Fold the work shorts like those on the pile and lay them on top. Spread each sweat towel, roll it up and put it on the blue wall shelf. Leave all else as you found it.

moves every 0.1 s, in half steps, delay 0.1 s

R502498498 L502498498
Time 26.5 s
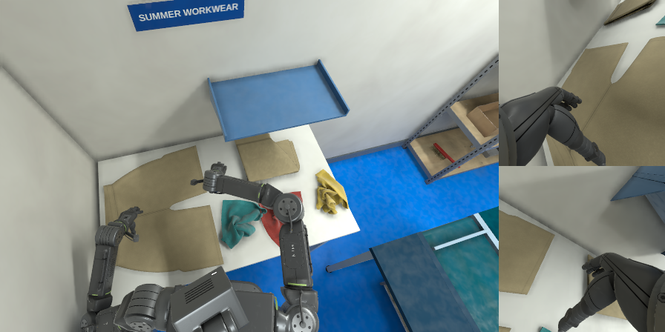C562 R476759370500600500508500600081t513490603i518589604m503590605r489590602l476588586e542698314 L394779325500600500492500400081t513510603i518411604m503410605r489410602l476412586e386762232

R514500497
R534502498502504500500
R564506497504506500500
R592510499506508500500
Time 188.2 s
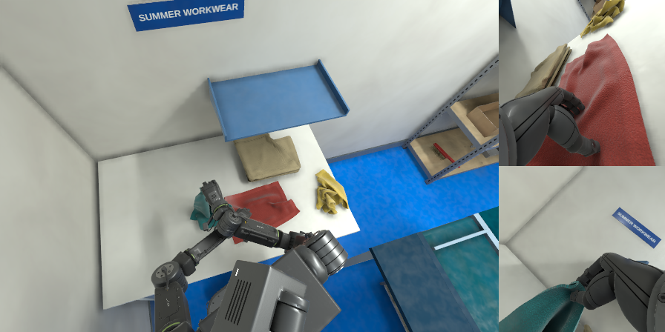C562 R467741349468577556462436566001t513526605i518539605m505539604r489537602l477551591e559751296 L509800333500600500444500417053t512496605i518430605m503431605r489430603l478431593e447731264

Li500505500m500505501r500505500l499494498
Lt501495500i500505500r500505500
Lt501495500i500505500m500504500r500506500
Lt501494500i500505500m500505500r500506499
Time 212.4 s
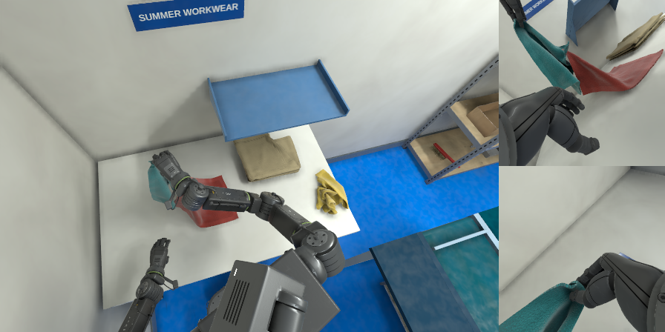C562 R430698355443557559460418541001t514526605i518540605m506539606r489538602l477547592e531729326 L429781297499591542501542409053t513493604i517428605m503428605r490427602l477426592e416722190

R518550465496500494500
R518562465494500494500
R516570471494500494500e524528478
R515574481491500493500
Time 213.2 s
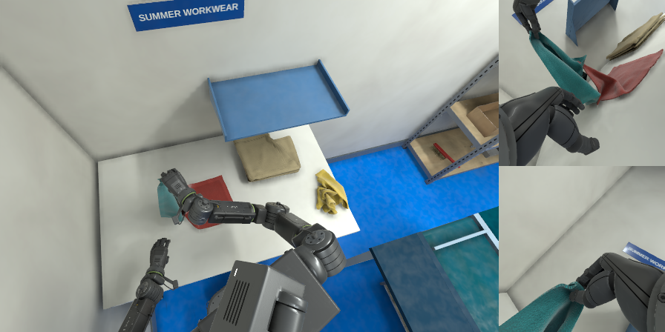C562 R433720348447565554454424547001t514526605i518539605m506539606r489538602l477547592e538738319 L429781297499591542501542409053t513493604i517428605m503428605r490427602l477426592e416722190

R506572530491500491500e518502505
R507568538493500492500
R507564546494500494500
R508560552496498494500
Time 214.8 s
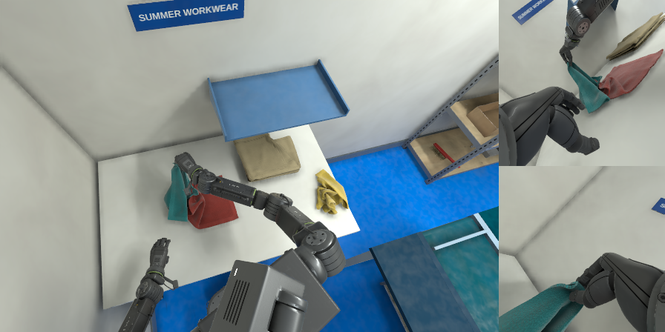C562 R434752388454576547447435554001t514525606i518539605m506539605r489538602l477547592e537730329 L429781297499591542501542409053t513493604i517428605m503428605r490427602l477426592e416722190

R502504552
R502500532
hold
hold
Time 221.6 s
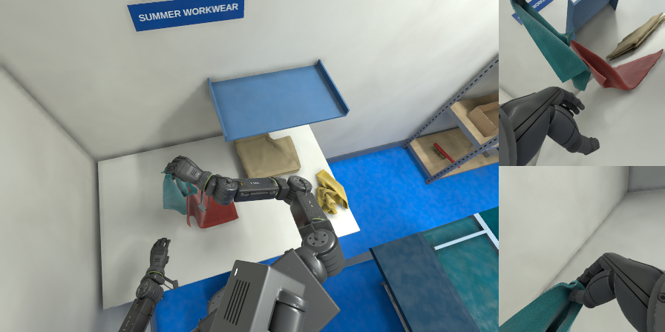C562 R443693345423553537452415523001t515526605i518540605m506539606r489538602l477547592e555721339 L429781297499591542501542409053t513493604i517428605m503428605r490427602l477426592e416722190

hold
hold
hold
hold
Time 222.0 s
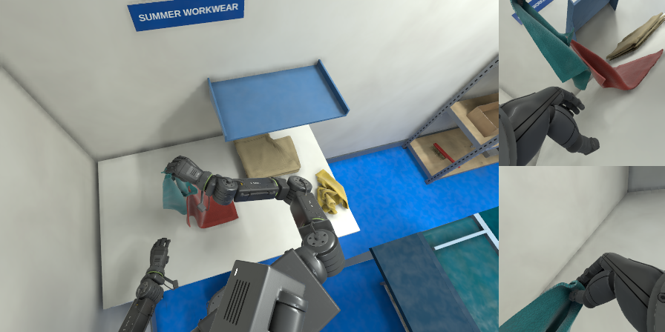C562 R443693345423553537452415523001t515526605i518540605m506539606r489538602l477547592e555721339 L429781297499591542501542409053t513493604i517428605m503428605r490427602l477426592e416722190

hold
hold
hold
hold
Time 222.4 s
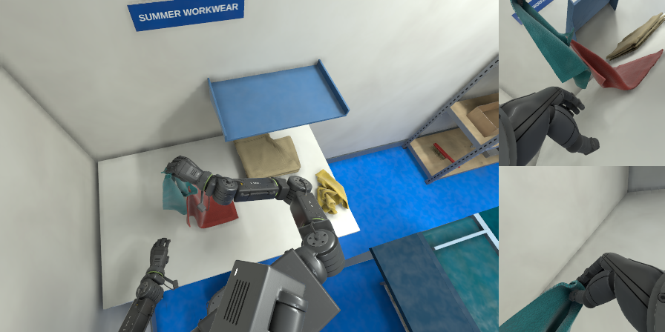C562 R443693345423553537452415523001t515526605i518540605m506539606r489538602l477547592e555721339 L429781297499591542501542409053t513493604i517428605m503428605r490427602l477426592e416722190

hold
hold
hold
hold
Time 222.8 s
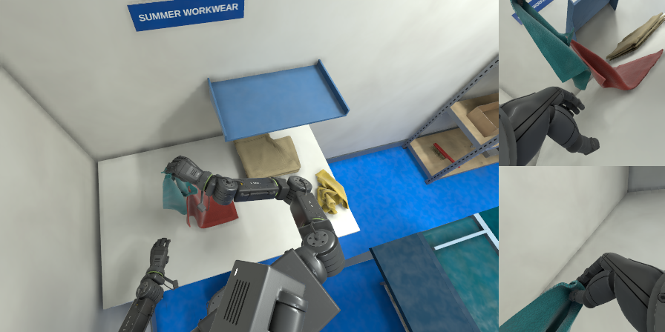C562 R443693345423553537452415523001t515526605i518540605m506539606r489538602l477547592e555721339 L429781297499591542501542409053t513493604i517428605m503428605r490427602l477426592e416722190

hold
hold
hold
hold
Le516516495
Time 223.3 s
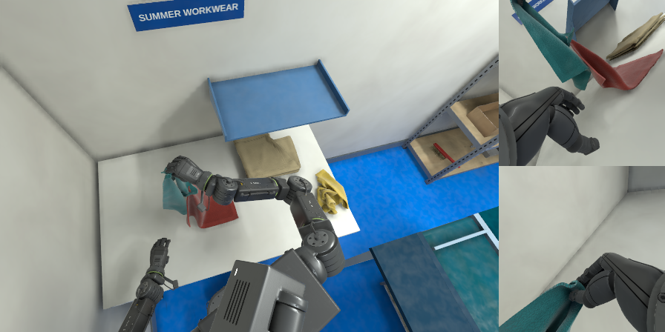C562 R443693345423553537452415523001t515526605i518540605m506539606r489538602l477547592e555721339 L429781297499591542501542409053t513493604i517428605m503428605r490427602l477426592e416722190

Le529526488
Le537534485
Le539534485
Le543536487
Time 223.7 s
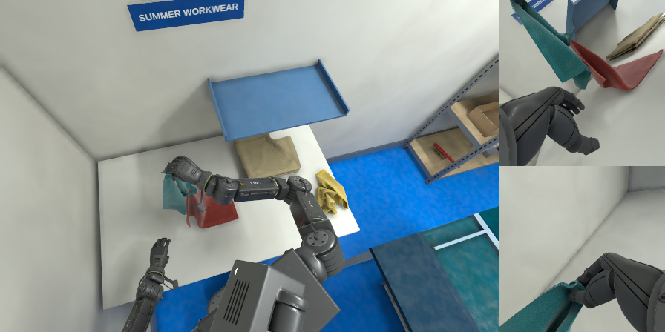C562 R443693345423553537452415523001t515526605i518540605m506539606r489538602l477547592e555722340 L430781297499591542500542409053t513493604i517428605m503428605r490427602l477426592e421727187

Le547536489
Le543532491
hold
hold
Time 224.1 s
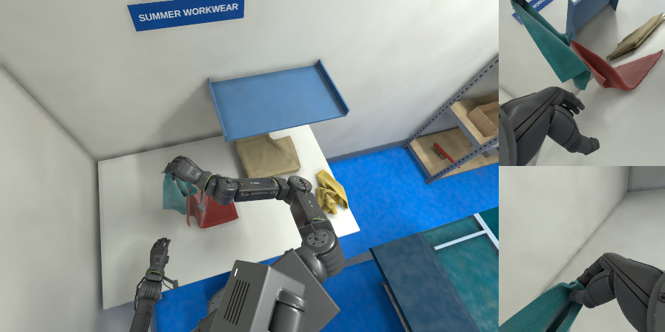C562 R443693345423553537452415523001t515526605i518540605m506539606r489538602l477547592e555721340 L430781297500591542501542409053t513493604i517428605m503428605r490427602l477426592e428732186

hold
hold
hold
hold
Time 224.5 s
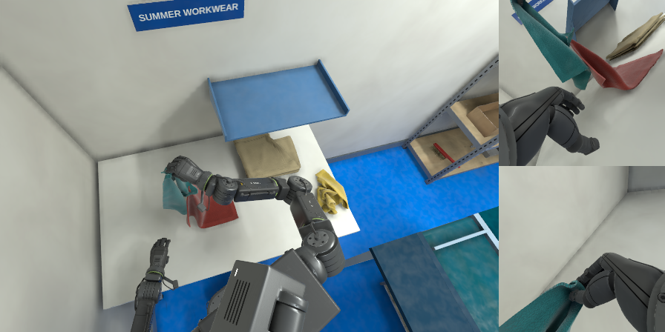C562 R443694345423553537452415523001t515526605i518540605m506539606r489538602l477547592e555721340 L429781297499591542501542409053t513493604i517428605m503428605r490427602l477426592e428732186

hold
hold
L502498500500500498500
L494488506496500494500
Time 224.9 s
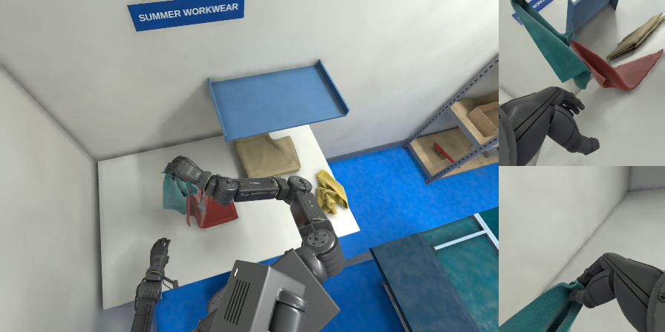C562 R443693345423553537452415523001t515526605i518540605m506539606r489538602l477547592e555721340 L430781297500591542501542409053t513493604i517428605m503428605r490427602l477426592e428732186

L485478515491500487500
L474462526484502479500
L464452535480502471500
L463444543476502468500e424446564
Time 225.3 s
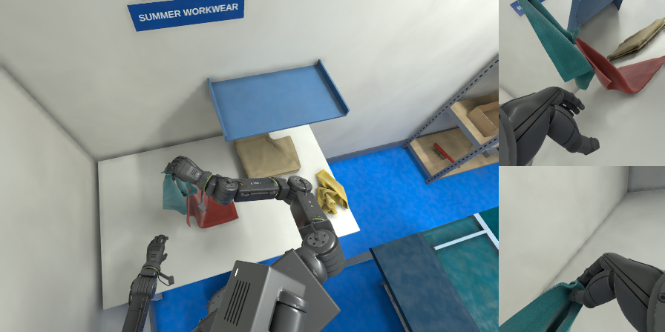C562 R443693345423553537452415523001t515526605i518540605m506539606r489538602l477547592e555721339 L426776301509593536504535407053t513493604i517428605m503428605r490427602l477426592e420727191

L463442547475502464500e439454569
L469442548475502464500
L474442550475504464500
L478444552475504464500
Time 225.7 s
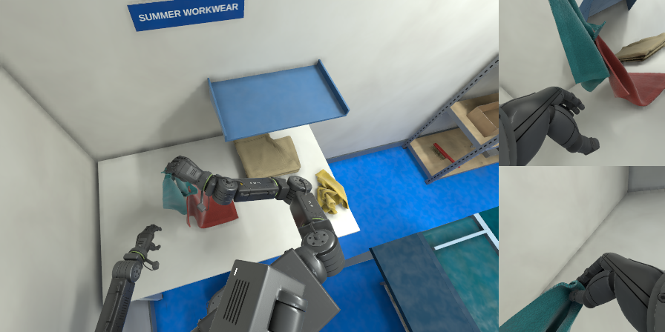C562 R443693345423553537452415523001t515526605i518540605m506539606r489538602l477547592e555721339 L421767308529593522509520402053t513493604i517428605m503428605r490427602l477426592e411720202

L480446556475504464500
L482448559481502461500
L485448563487502459500
L489448569493502458500
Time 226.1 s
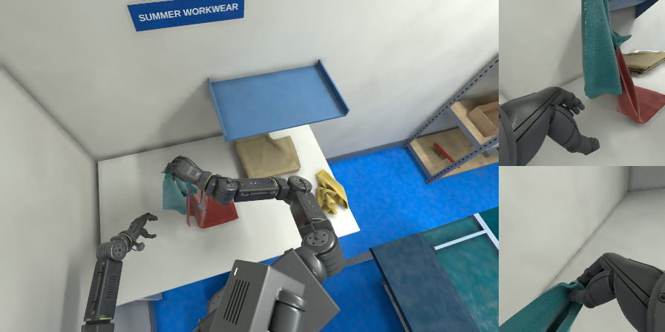C562 R443694345423553537452415523001t515526605i518540605m506539606r489538602l477547592e555721339 L418759318549586510510506401053t513493604i517428605m503428605r490427602l477426592e409719217

L493450573497502458500
L501454572499502458500
L511462565499500458500
L526480550499500464500
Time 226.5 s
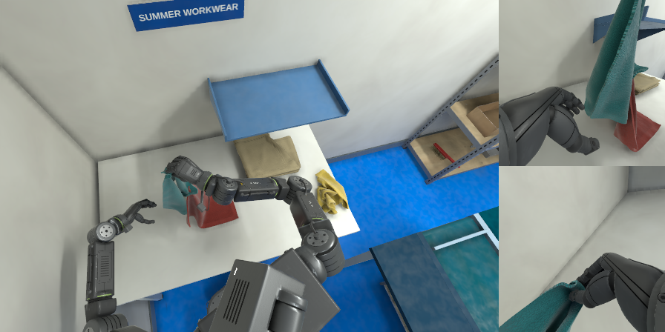C562 R443694345423553537452415523001t515526605i518540605m506539606r489538602l477547592e555721339 L418751330569572508509501400053t513493604i517428605m503428605r490427602l477426592e411719232

L541502535500500470500
L556526520
L563542510
L560542504
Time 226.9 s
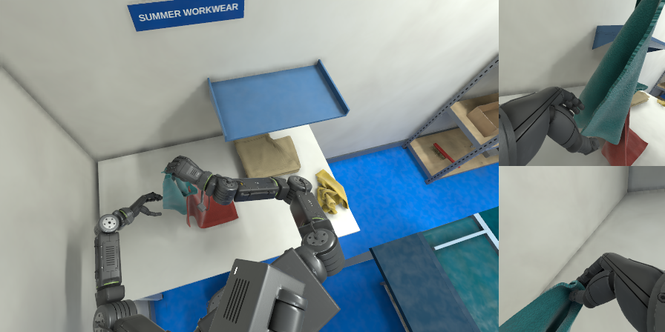C562 R443693345423553537452415523001t515526605i518540605m506539606r489538602l477547592e555721339 L425753335578562507509500400053t513493604i517428605m503428605r490427602l477426592e415723237

L550538502
L532522502
hold
hold
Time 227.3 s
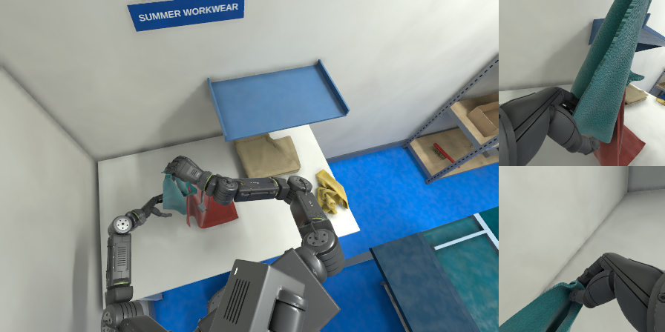C562 R443693345423553537452415523001t515526605i518540605m506539606r489538602l477547592e555721339 L432758335578562507509500400053t513493604i517428605m503428605r490427602l477426592e418726237

hold
hold
hold
hold
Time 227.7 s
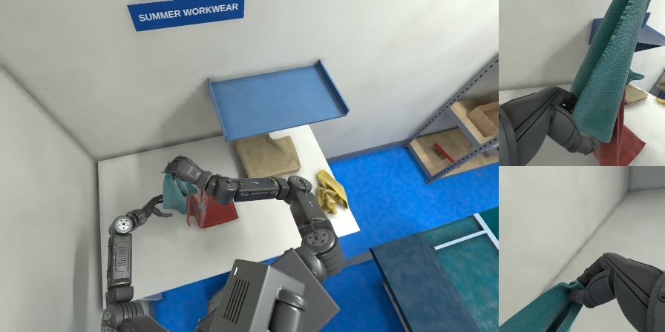C562 R443693345423553537452415523001t515526605i518540605m506539606r489538602l477547592e555721339 L432758335578562508510500400053t513493604i517428605m503428605r490427602l477426592e418726237

L502498496
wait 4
Lt500497500i500503500m500503500r500503500l500503500
Lt500495500i500505500m500505500r500505500l500505500
Lt500495500i500505500m500505500r500505500l500505500
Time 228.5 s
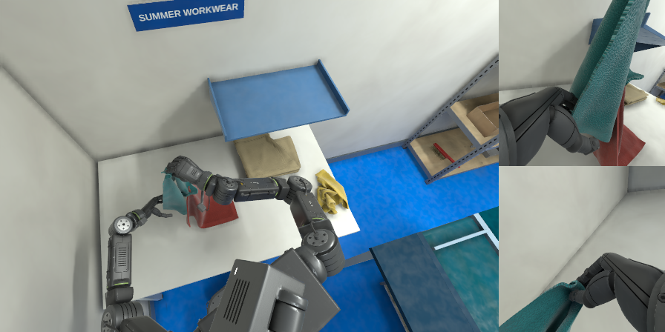C562 R443693345423553537452415523001t515526605i518540605m506539606r489538602l477547592e555721339 L432758335578562508510500400050t513492604i517430605m503429605r490429602l477428592e418726237

Lt500495500i500505500m500505500r500505500l500505500
Lt500496500i500505500m500505500r500505500l500505500
Lt500496500i500505500m500505500r500505500l500505500
Lt500496500i500505500m500505500r500505500l500505500
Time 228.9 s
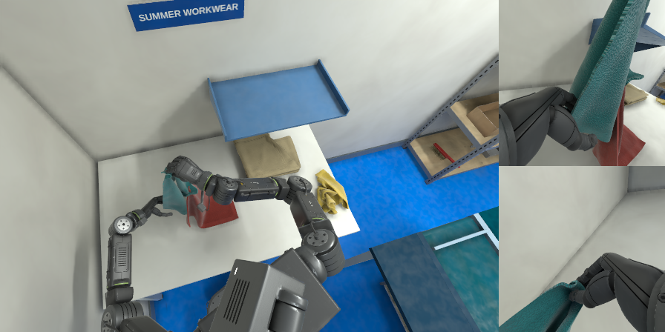C562 R443693345423553537452415523001t515526605i518540605m506539606r489538602l477547592e555721339 L432758335578562508510500400038t513486604i517436605m503436605r490436602l477435592e418726237

Lt500496500i500505500m500505500r500505500l500505500
Lt500496500i500505500m500505500r500505500l500505500
Lt499496500i500505500m500505500r500504500l500505500
Lt499496500i500505500m500505500r500504500l500505500
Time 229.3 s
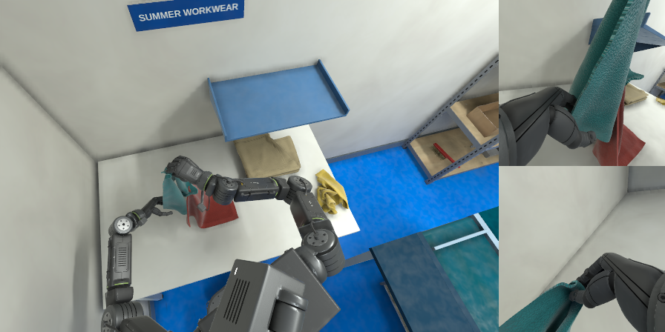C562 R443693345423553537452415523001t515526605i518540605m506539606r489538602l477547592e555721339 L432758335578562508510500400027t513482604i517442605m503442605r490442602l477441592e418726237

Lt500496500i500505500m500505500r500504500l500505500
Lt500496500i500505500m500505500r500504500l500505500
Lt500495500i500505500m500505500r500504500l500505500
Lt500495500i500505500m500505500r500504500l500505500
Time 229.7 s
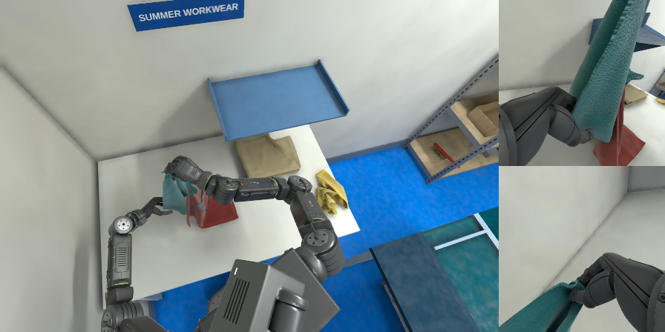C562 R443693345423553537452415523001t515526605i518540605m506539606r489538602l477547592e555721339 L432758335578562508510500400016t513477604i517448605m503448605r490447602l477447592e418726237

Lt500495500i500505500m500505500r500504500l500505500
Lt500495500i500505500m500505500r500504500l500505500
Lt500495500i500506500m500505500r500504500l500505500
Lt500495500i500506499m500505500r500505500l501506500
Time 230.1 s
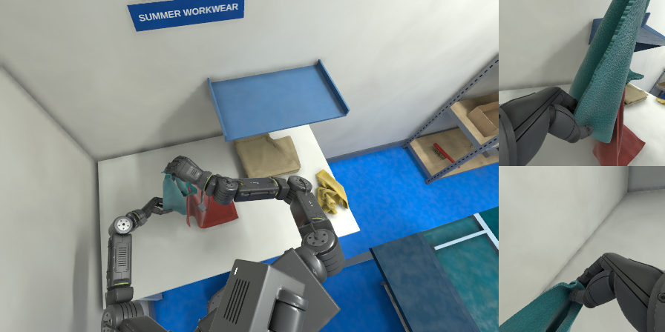C562 R443693345423553537452415523001t515526605i518540605m506539606r489538602l477547592e555721339 L432758335578562508510500400004t513471605i517454606m503454605r490452602l476453592e418726237

Lt500495500i500507499m500506500r500505500l501506500
Lt500493499m500506499r500505500
Lt500494499i500504498m500503499r500505500
Lt501489497i499506498m501504498r500505500
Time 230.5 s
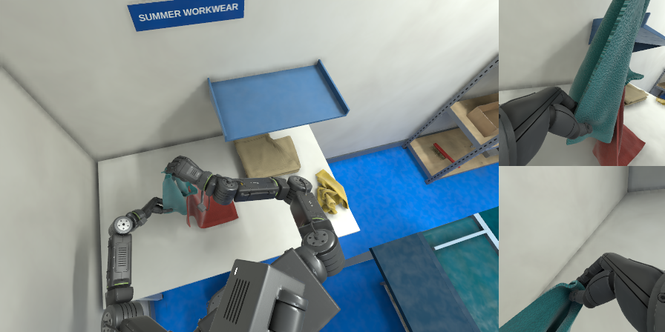C562 R443693345423553537452415523001t515526605i518540605m506539606r489538602l477547592e555721339 L432758335578562508510500400000t512471606i518457606m503459606r490457602l477460592e418726237

Lt501483494i499509496m501505497
Lt502479493i499511496m501506497
Lt502480493
hold
